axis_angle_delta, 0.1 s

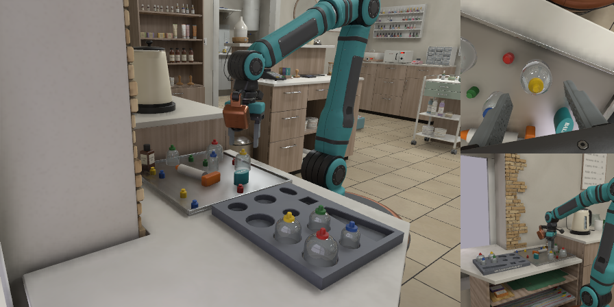R 459 104 815, 0 1 -100, -74 67 0, 65. Camera 903 1016 1096, -38 -87 -30, -92 40 2

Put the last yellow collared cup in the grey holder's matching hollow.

position: 0.0 -0.2 -0.2; rotation: -0.95 -0.30 0.11 0.4
